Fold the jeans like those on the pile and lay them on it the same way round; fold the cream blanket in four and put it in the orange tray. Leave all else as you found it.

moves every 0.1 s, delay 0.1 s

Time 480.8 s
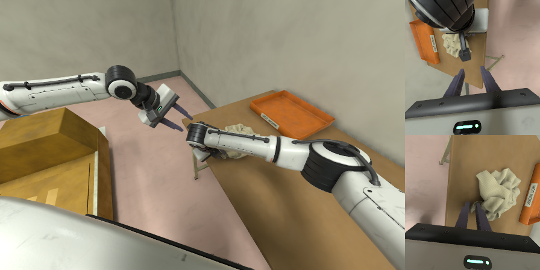C548 R527633337537587534578451540019e569560282 L489595349546582535434558451049e390538293 E515548

R500500500500500500490
hold
hold
hold
hold
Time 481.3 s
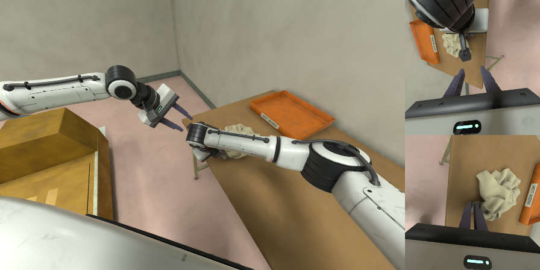C548 R527633337537587534578451540008e569560282 L489595349546582535434558451049e390538293 E515548

hold
hold
hold
hold
hold
hold
hold
hold
hold
hold
hold
hold
hold
hold
hold
hold
hold
hold
hold
hold
hold
hold
hold
hold
hold
hold
hold
hold
hold
hold
hold
hold
hold
hold
hold
hold
hold
hold
hold
hold
hold
hold
hold
hold
hold
R500500500500500500495
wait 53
R500496496
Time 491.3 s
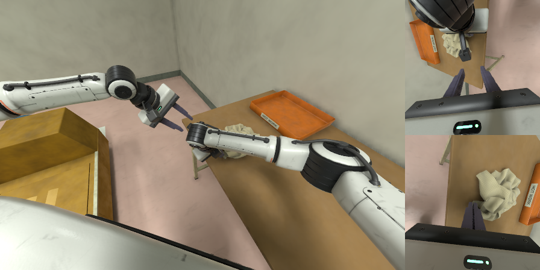C548 R527633337537587534578451540002e569560282 L489595349546582535434558451049e390538293 E515548

R500491491e507493501
R501487488
R502485485
R503486484
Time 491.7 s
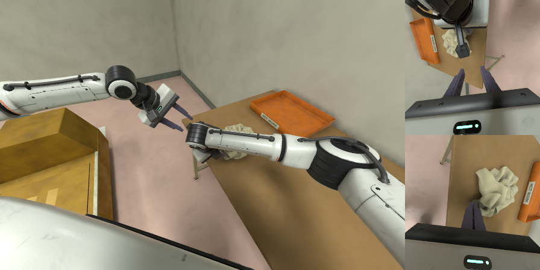C548 R528628332537587534578451540002e572558282 L489595349546582535434558451049e390538293 E515548

R505488485500500501500
R507491485500500502500
R507492485499499503500
R508493484499499503500
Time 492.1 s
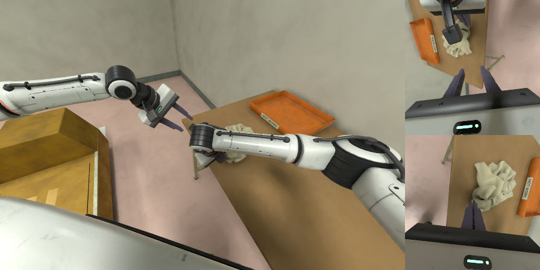C548 R530623325534588534579454540002e579557281 L489595349546582535435558451049e390538293 E515548

R509493484500500503500
R509493485500500503500
R510493485500499503500
R511494484500499503500
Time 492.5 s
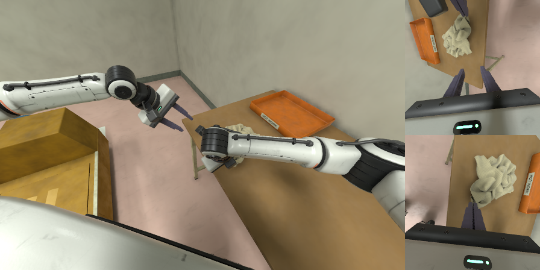C548 R534620318529589535580457541002e588556279 L489595349546582535435558451049e390538293 E515548

R512495484500500503500
R512495484500500503500
R513495485500499504500
R514495485500499504500e523495489
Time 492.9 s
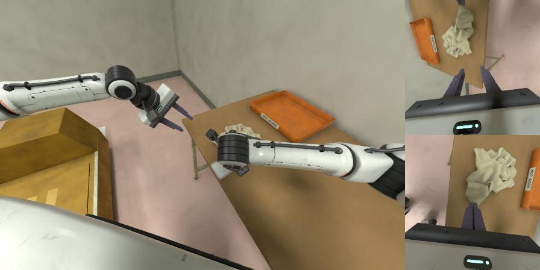C548 R540618311524590536582462542002e598556274 L489595349546582535435558451049e390538293 E515548

R515496484499500503500
R516496484499499503500
R517497484500499503500
R518498485500500503500
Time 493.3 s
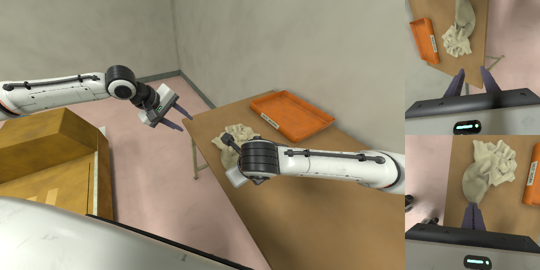C548 R547616305519591537584466543002e608555268 L489595349546582534435558451049e390538293 E515548

R519498485500500503500
R519498486500499503500
R518499487500499503500
R514500490
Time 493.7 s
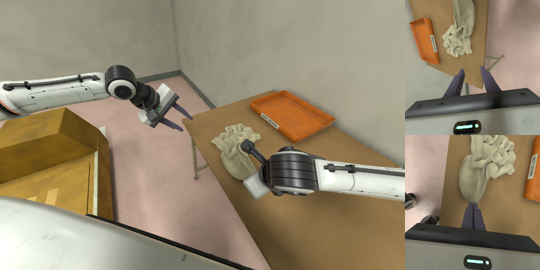C548 R554615298514592537585470544002e619554258 L489595349546582535435558451049e390538293 E515548

R510500494499500501500
R505500497
hold
hold
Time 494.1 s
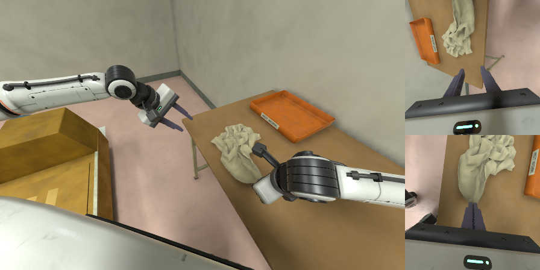C548 R557615297513592536585471544002e622553255 L489595349546582535434558451049e390538293 E515548

hold
hold
L505504501499501501503
L511510501499502502504
L517515502498503503500
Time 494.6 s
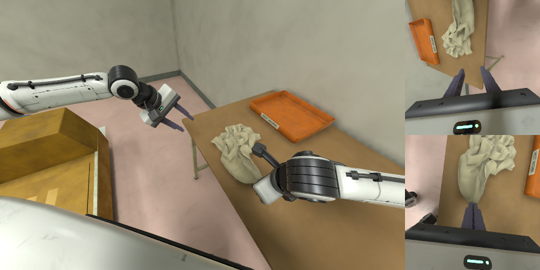C548 R557615297513592536585471544002e622554255 L491597349546583533433556452049e392539296 E515548

L520518503498503503505
L522519503498504504500
L522519503498504504500
L522519503498503503500
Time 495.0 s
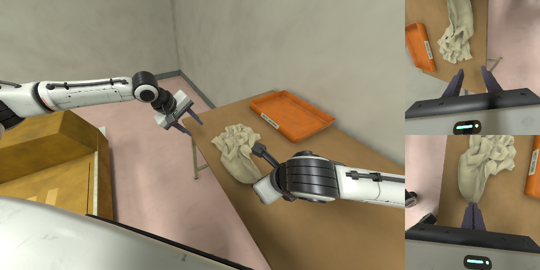C548 R557615297513592536585471544002e622553255 L501605350543586527427551454054e402541304 E515548

L522520502498503503504
L522519502498504504500
L521519503498504504500
L520518503498503503500
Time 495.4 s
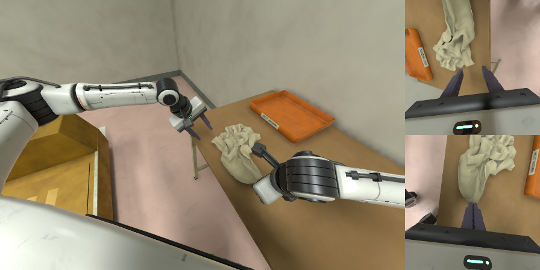C548 R557615297513592536585471544002e622554255 L510614351539589522422545456058e414544310 E515548

L518515502498503503500
L514511502499502502500e519501507
L509508502500502501503
L505504501500501501500
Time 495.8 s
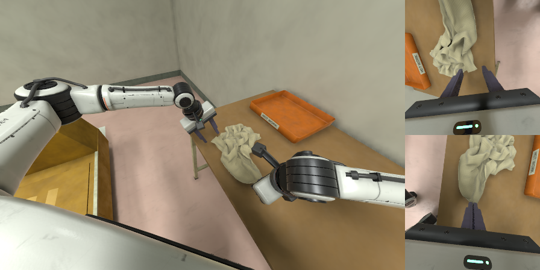C548 R557615297513592536585471544002e622553255 L516619352537591519419541458058e422546313 E515548

hold
hold
hold
hold
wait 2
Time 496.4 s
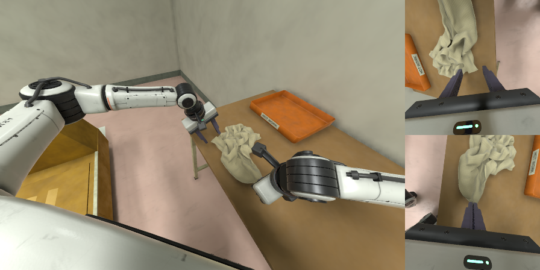C548 R557615297513592536585471544002e622553255 L517619352536591519419541458061e423546313 E515548

L500501502500502501497
L501502503499505503495
L502503503499509505500
L501505504499510507500
L501506505499511508500
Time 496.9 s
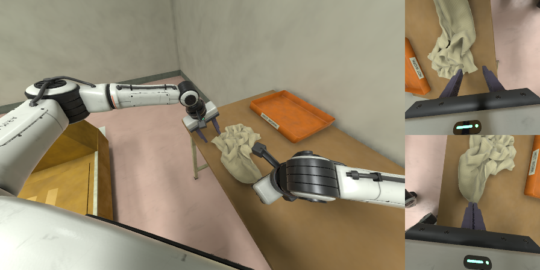C548 R557615297513592536585471544002e622553255 L517620353533593514413536466056e428546315 E515548

L501506504498511508494
L501507504498511507500
L501508504499511507500
L501508503499511507500
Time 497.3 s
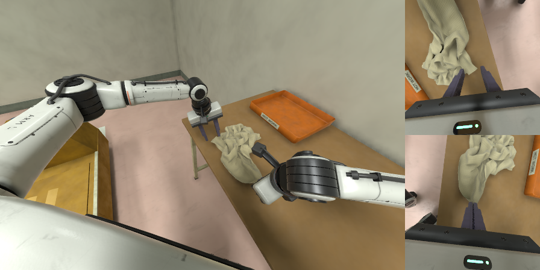C548 R557615297513592536585471544002e622553255 L518623355523597507405524481050e437546316 E515548

L500508502499511507495
L500508502499511507500
L500508503499510507500
L500508503499508506500
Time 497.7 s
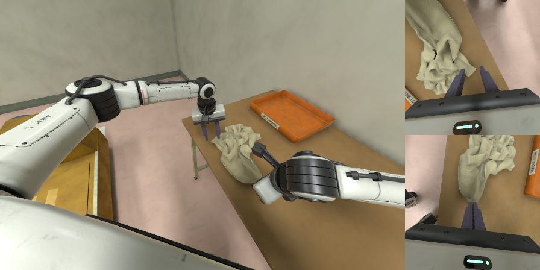C548 R557615297513592536585471544002e622553255 L518626356515599502401515495045e444547317 E515548

L501509502500506505500
L501510502500504503500
L501510502500503502500
L501510501500502502500
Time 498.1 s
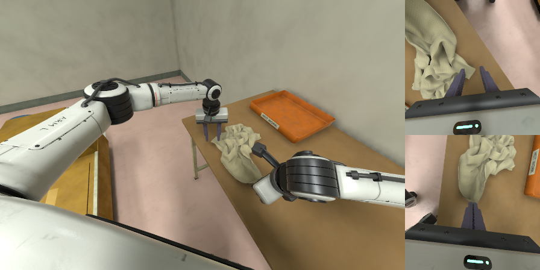C548 R557615297513592536585471544002e622553255 L518631357508600500400508505045e453549316 E515548

L501510501500502501500
L501508501500502501500
L500505501
hold
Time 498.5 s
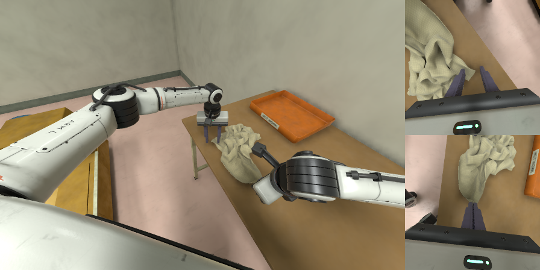C548 R557615297513592536585471544002e622553255 L519635358505600499400506508045e456551315 E515548

hold
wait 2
L500502500
L500503500
L500503500
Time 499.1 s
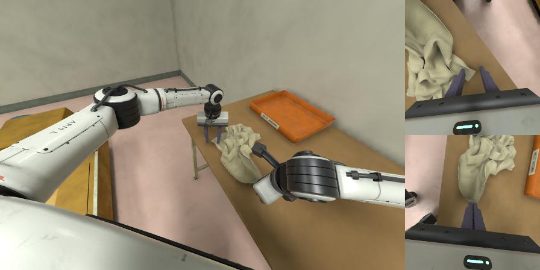C548 R557615297513592536585471544002e622553255 L518635358505600499400506508045e455551315 E515548

L500503500
hold
hold
hold
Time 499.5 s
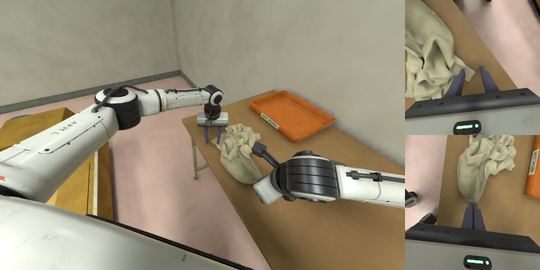C548 R557615297513592536585471544002e622553255 L518636358506600499400506508045e455551315 E515548

L500501500
L500501500500500500493
L500502500
L500502500500500500487
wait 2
L500502500500500501493
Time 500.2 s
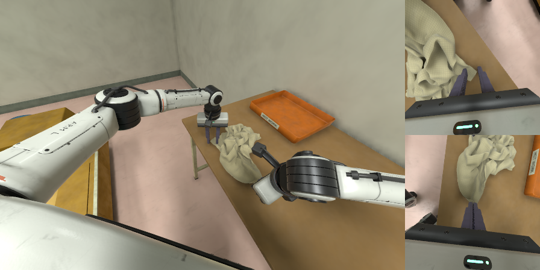C548 R557615297513592536585471544002e622553255 L519636358506600500401506508032e455551315 E515548

hold
L499502500
hold
L499502500500500500494
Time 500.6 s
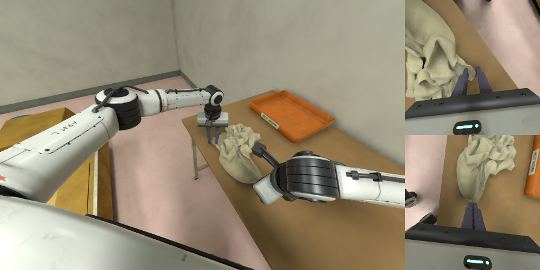C548 R557615297513592536585471544002e622553255 L519636358506600500400506508025e456551315 E515548

hold
hold
hold
L499502500499500501492
hold
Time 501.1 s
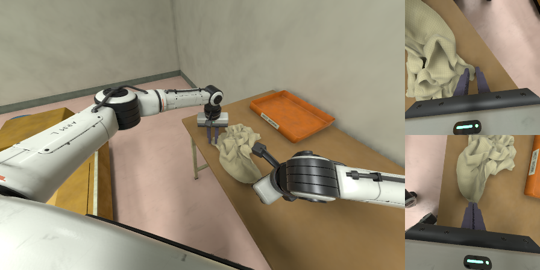C548 R557615297513592536585471544002e622553255 L519636358506600500401506508014e456551315 E515548

hold
hold
L500503500500500500495
hold
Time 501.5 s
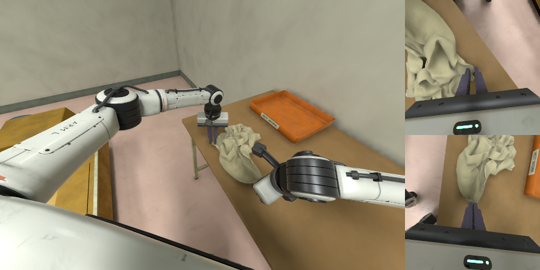C548 R557615297513592536585471544002e622553255 L519636358506600499401506508009e456551315 E515548

hold
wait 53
L500500500500499500500e499497500
L500496499499498499500e497495501
L500492500499498498500e496494502
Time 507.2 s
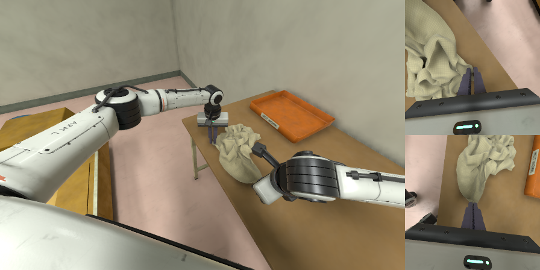C548 R557615297513592536585471544002e622554255 L519636358506600499400506507007e455551316 E515548

L500487500498497498495
L501484500498495497500
L501485500497494496500
L500484500496493494500
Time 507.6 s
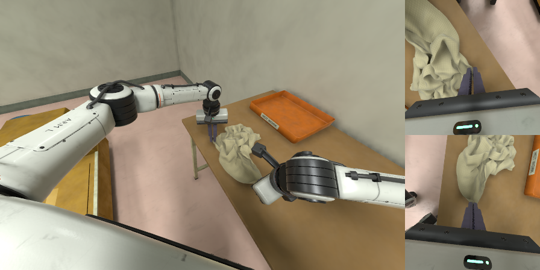C548 R557615297513592536585471544002e622554255 L519631358509600497400509502002e453549316 E515548

L499485501496493494500
hold
hold
hold
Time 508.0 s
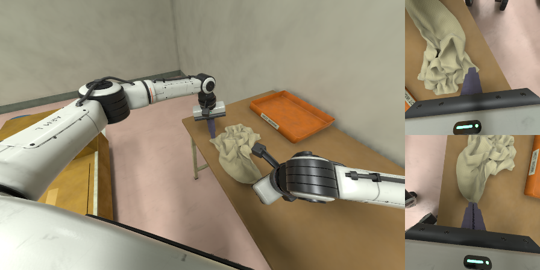C548 R557615297513592536585471544002e622554255 L519626358517598494402516493000e449548317 E515548

L500500500500500500540
L499500500500500500540
L500500500500500500540
L500500500500500500540
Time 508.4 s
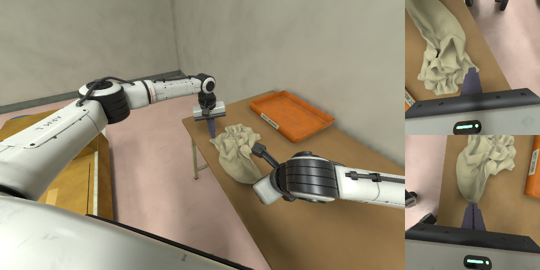C548 R557615297513592536585471544002e622554255 L519626358517598494402516493000e449548317 E515548

L500500500500500500540
L500500500500500500536
hold
hold
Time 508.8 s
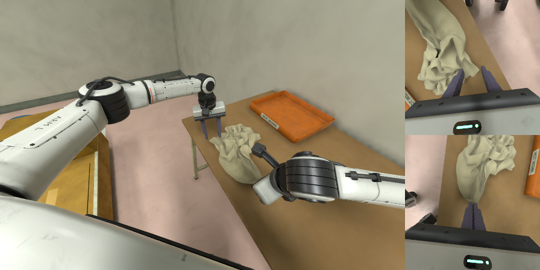C548 R557615297513592536585471544002e622554255 L519626358517598494402516493061e449548317 E515548

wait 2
L499503500501500502500
L497506500501499505500
L496509500502499507500
L495511499502499509500
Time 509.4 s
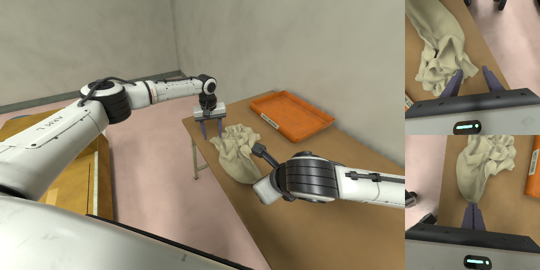C548 R557615297513592536585471544002e622554255 L518628358512599495401512493061e451548316 E515548

L495511499502499509500
L496510500503499509500
L497509500502499508500
L498508500501499506500
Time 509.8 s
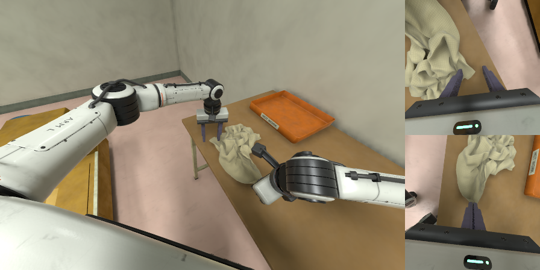C548 R557615297513592536585471544002e622554255 L516632358499600499400499492061e458549315 E515548

L499507500
L500507500
L499506500
L500504500
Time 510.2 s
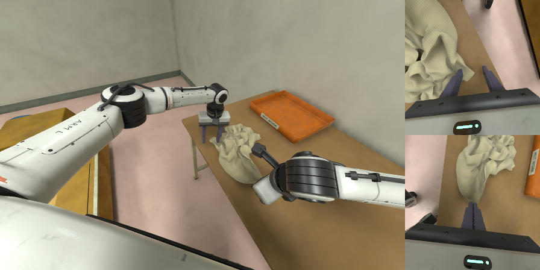C548 R557615297513592536585471544002e622554255 L516635358495600499401495491061e460550315 E515548

L500503500
L500503500
hold
L500503500500500501500
hold
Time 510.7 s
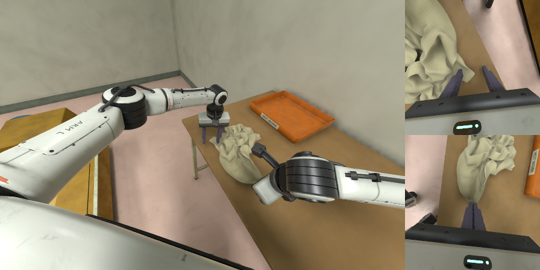C548 R557615297513592536585471544002e622554255 L516636358496600499401496491060e460550315 E515548

hold
L497503498500499500500
L494503496500497500500
L491503494500495500500
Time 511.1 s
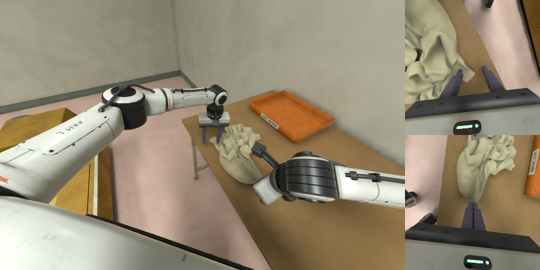C548 R557615297513592536585471544002e622554255 L515636357496600500401496490061e458550315 E515548

L489502493500494500500
L488502493500494499500
L489502493499494499500
L489502492499494499500
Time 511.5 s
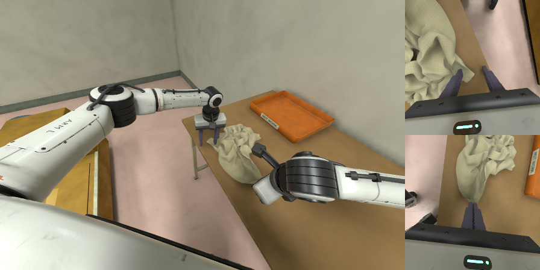C548 R557615297513592536585471544002e622554255 L512636355498600501402498482061e452550316 E515548

L490502492499494499500e485496501
L490502493500494499500
L491502494500494499500
L491502495501495496500
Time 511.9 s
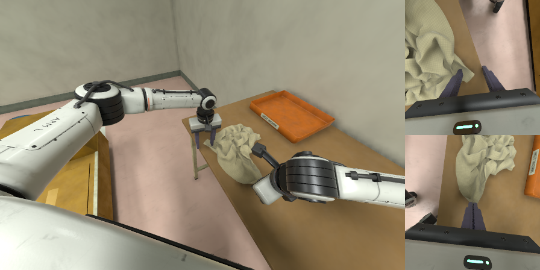C548 R557615297513592536585471544002e622554255 L507636352500600501404501473061e443548316 E515548

L493502495502497492500
L494502495503498490500
L495502496504498490500
L495502496504498490500
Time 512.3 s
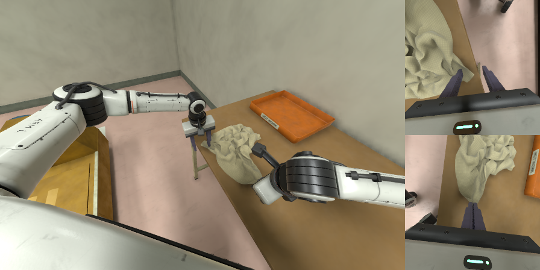C548 R557615297513592536585471544002e622554255 L504637350512599505406513468061e430549315 E515548

L495502496503498490500
L495502497503498490500
L495502497504498490500
L495502496504498490500
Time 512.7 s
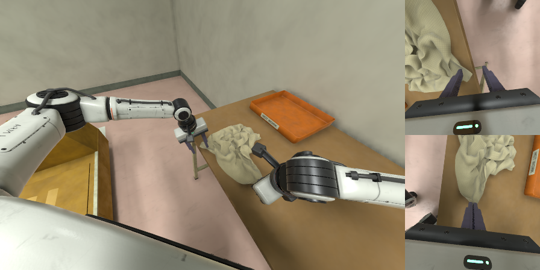C548 R557615297513592536585471544002e622554255 L502638348527596511410529467061e417552310 E515548

L496503497503498490500
L496503497503498490500
L496503497504498490500
L495504497504498490500
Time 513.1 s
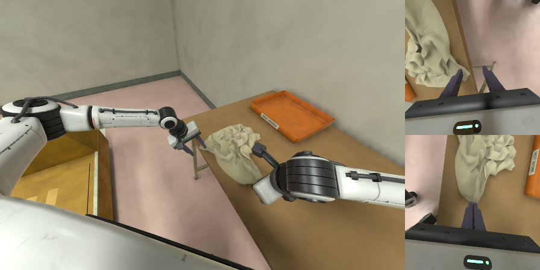C548 R557615297513592536585471544002e622554255 L500639347539591517416542466061e410553306 E515548

L496504498504498490500
L497503499503498491500
L497503499503498492500
L497503498502499494500
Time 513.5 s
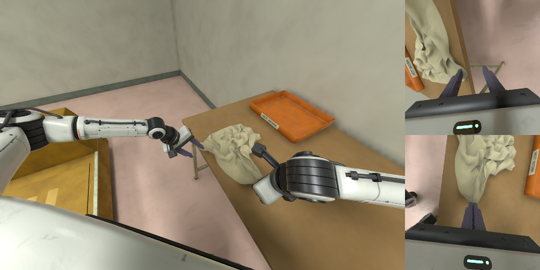C548 R557615297513592536585471544002e622554255 L499640346551583523424556466061e402556301 E515548

L498502499502499496500
L499502499
hold
hold
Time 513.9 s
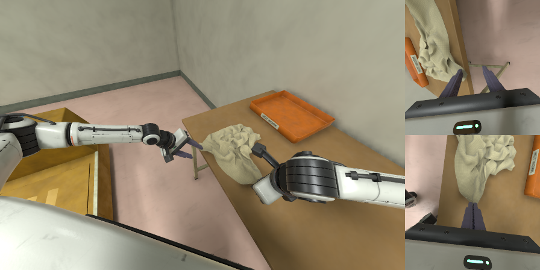C548 R557615297513592536585471544002e622554255 L498641346556579526429562467061e399558298 E515548

hold
L501497501
L504494502
L508493504
L510495505
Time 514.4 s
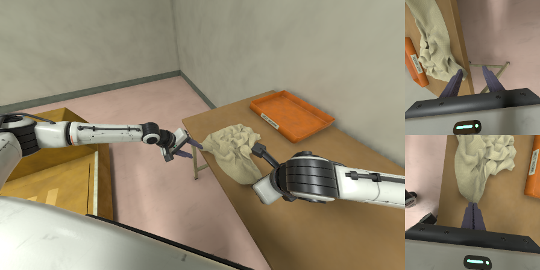C548 R557615297513592536585471544002e622554255 L499640346555579526428561467061e400557299 E515548

L510498506
L509501505
L507504504
L505506502
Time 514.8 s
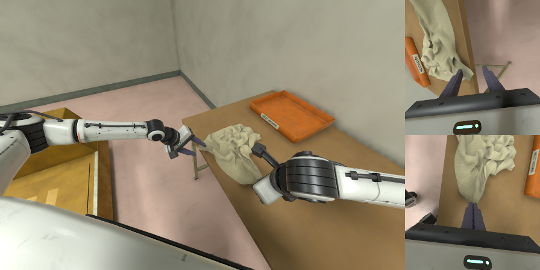C548 R557615297513592536585471544002e622554255 L503639348556579526428561467061e403558301 E515548

L501506501
L499504500
L496502498
L493502496
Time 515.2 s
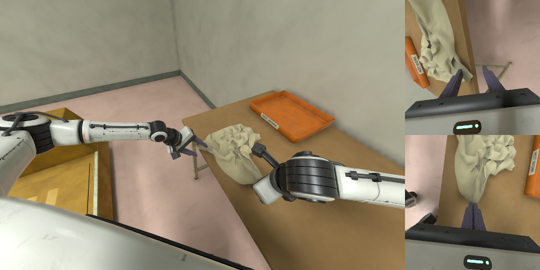C548 R557615297513592536585471544002e622554255 L504641349556579526429562467061e403559301 E515548

L492501495
L491501495
L491502495
L492501496
